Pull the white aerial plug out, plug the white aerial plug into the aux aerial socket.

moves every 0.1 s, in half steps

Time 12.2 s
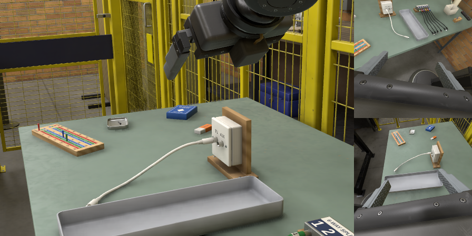C516 R510529413473556579592490538110e492455314 L369524474577560477471500404110e262507500

hold
R499502508499504502500
R498508523500512506500
R498514540500520511500
R496520552499526515500
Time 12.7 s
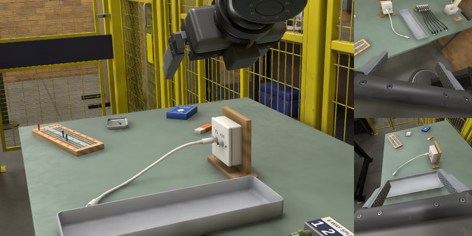C516 R510531419478554581595495529110e494457315 L369524474577560477471500404110e262507500

R494526562498530516500
R492530567498534518500
R492532569499536519500
R491534571499536519489
R491536571499536519500
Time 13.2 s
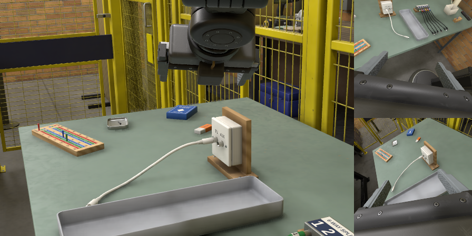C516 R508539436494553585599512500101e502468323 L369524474577560477471500404110e262507500

R492538569499536519481
R490540569499536519500
R490542569498536518489
R490544567498536518500
R491544565498536518490
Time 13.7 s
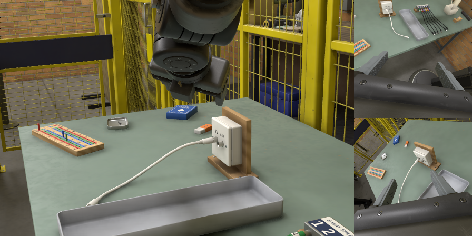C516 R506550453511555583591528469071e512484337 L369524474577560477471500404110e262507500

R491546565499538519500
R493546566499536519490
R496548564499536519500
R496548563498536518489
R499548561498536518500
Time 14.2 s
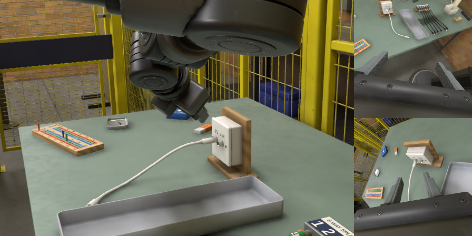C516 R505562470527559576571541443046e516503357 L370524474577560477471500404110e262507500

R499550561498536518490
R501552560499536519500
R505552557499536519500e484548590
R508548554498534518500
R510544548498532516500
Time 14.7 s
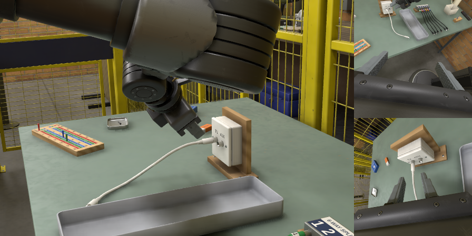C516 R506575485539565566543550425036e513517379 L369524474577560477471500404110e262507500

R509538539499528515500
R508530531498522510500
R504518518500512506500
R502508507
R500502500500502500500
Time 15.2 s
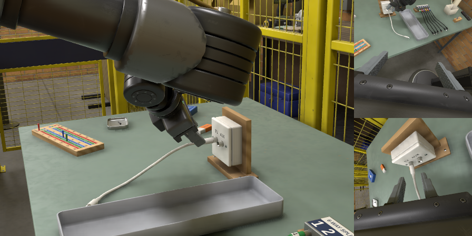C516 R508580490542568560529553420036e509523390 L369524474577560477471500404110e262507500

hold
R500498500
hold
R501500503
R507510509
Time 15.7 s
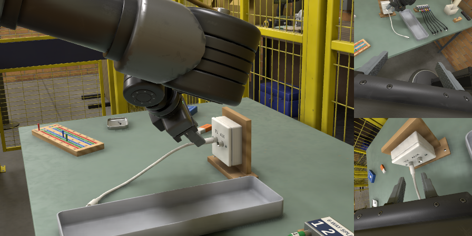C516 R508580490543568560529553420036e509523390 L369524474577560477471500404110e262507500

R515518518
R519526524500498500500
R518526526500498500494
R516524521
R511516517500500500490
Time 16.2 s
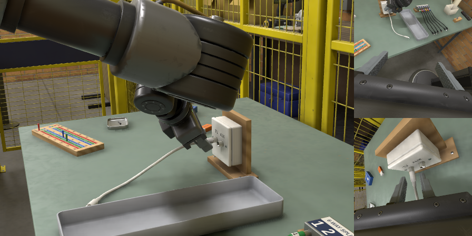C516 R512586496542568560529552420025e507525393 L370524474577560477471500404110e262507500

R507510509
R504506506
R501504503
hold
hold
R500500500500500500474
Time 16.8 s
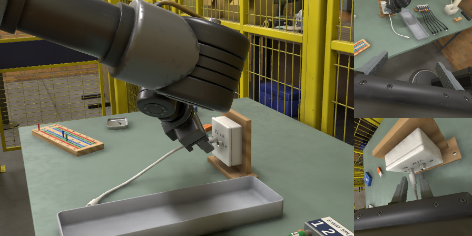C516 R513588498542568560529552420026e507526395 L369524474577560477471500404110e262507500

hold
hold
hold
R500498500
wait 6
R500496500
hold
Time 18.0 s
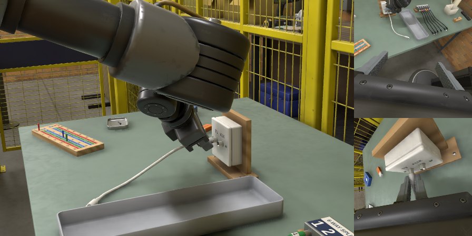C516 R513588497542568560529552420011e507526395 L370524474577560477471500404110e262507500

hold
R494496498
R490496498500498500500
R482496496
R477496494
R472496490
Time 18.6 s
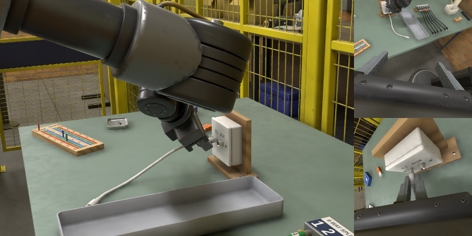C516 R513588497542568560529552420011e507526394 L370524474576560477471500404110e262507500

R472496490500500500500
hold
hold
R500504500
hold
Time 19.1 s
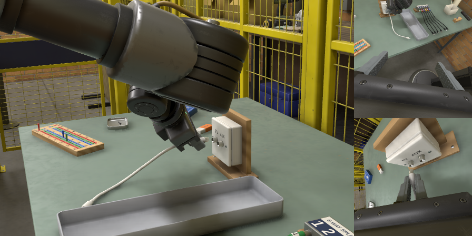C516 R509587496542568560529552420011e506526394 L369524474577560477471500404110e261507500

L500500500
hold
hold
R498500499
L502500501
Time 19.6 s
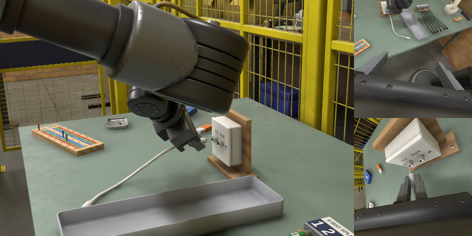C516 R509587496542568560529552420011e506527394 L369524474577560477471500404110e261507500

hold
R499500497
hold
hold
R503500491
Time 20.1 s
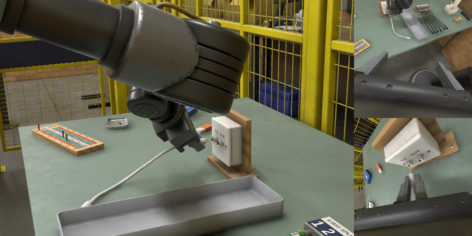C516 R509587496542568560529552420011e506527394 L369524474577560477471500404110e262507500

R509500480
R514500473
R517500472
R514500480
R511500487
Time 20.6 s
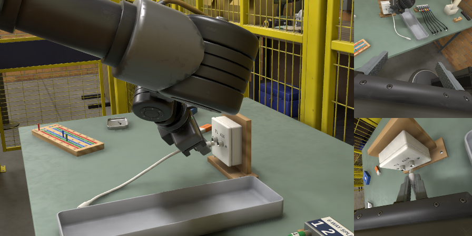C516 R512588490542568560529552420011e508525389 L369524474577560477471500404110e262507500

R507500494
hold
R500500500
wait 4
R502500501
hold
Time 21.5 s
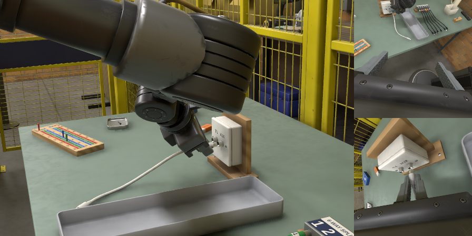C516 R513588490542568560529552420011e509525388 L369524474577560477471500404110e262507500

hold
hold
R501500503
R503500503
R504500501
R504500501
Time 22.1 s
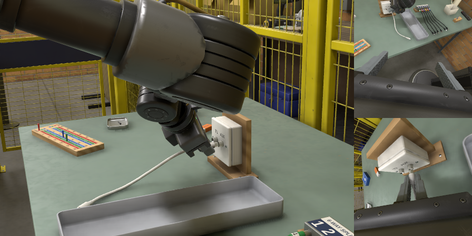C516 R514588490542568560529552420011e509525388 L369524474577560477471500404110e262507500

R508500503
R509500503
hold
hold
hold
R511500504
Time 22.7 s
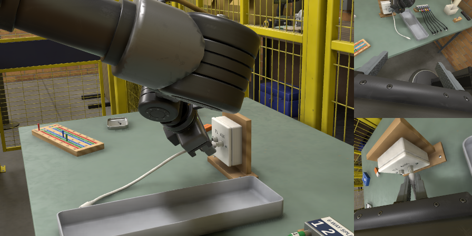C516 R514588490542568560529552420011e509525388 L369524474577560477471500404110e262507500

R515500506501502498500
R519500507
R521500508
R523500508503502499500
R524500509
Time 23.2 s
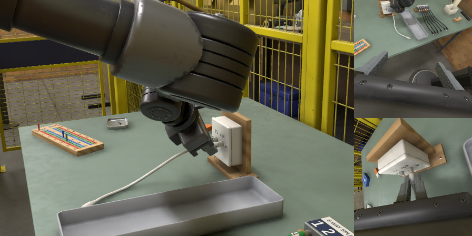C516 R515588491542568560529552420011e509525388 L369524474577560477471501404110e262507500

R521500508
hold
R513500505
R508500503501502498500
R502500501500500500500
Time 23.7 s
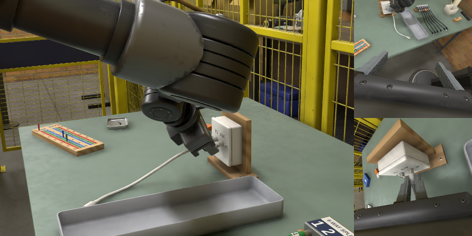C516 R516588491542568560529552420011e509525388 L369524474577560477471500404110e262507500

R496500500
hold
hold
hold
R496500499500498500519
hold
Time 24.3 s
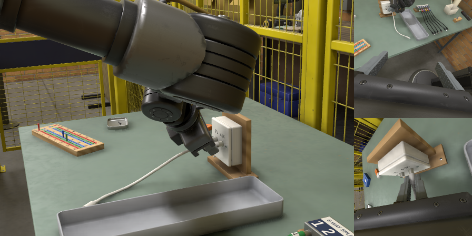C516 R516588491542568560529552420011e509525388 L370524474577560477471500404110e262507500

hold
hold
hold
R500500500
R497496497500500500506
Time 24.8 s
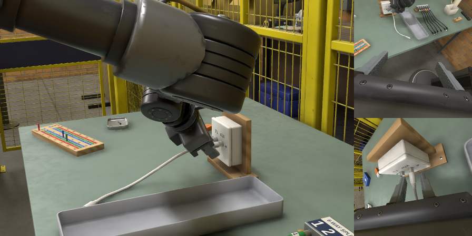C516 R515588491542568560529552420036e509525388 L369524474577560477471500404110e261507500

R493484489
R485468477500500500510
R478452466
R472444460500500500510e513468481
R471442457
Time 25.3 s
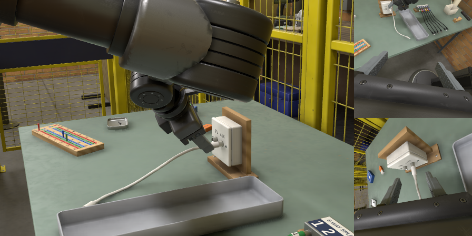C516 R510578483542568560530553420056e511520384 L369524474577560477471500404110e262507500

R473446462498500499503
R479458469
R488470481
hold
hold
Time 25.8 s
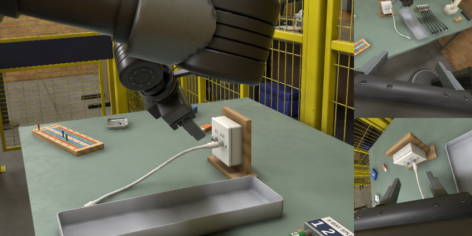C516 R506570478542568560530552420059e513515382 L369524474577560477471500404110e262507500

R500500500
hold
hold
hold
hold
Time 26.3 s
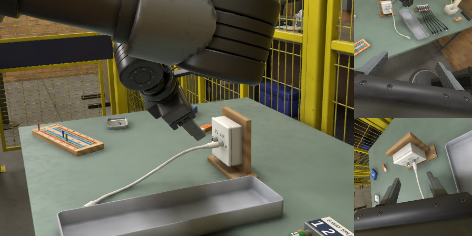C516 R506570478542568560530552420059e513515382 L369524474577560477471500404110e262507500

hold
hold
hold
hold
hold
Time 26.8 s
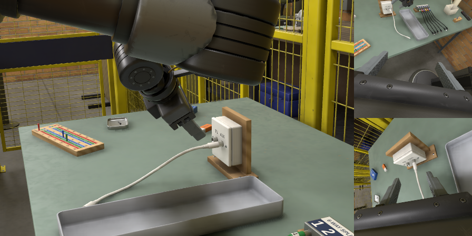C516 R506570478542568560530552420059e513515382 L369524474577560477471500404110e262507500

done
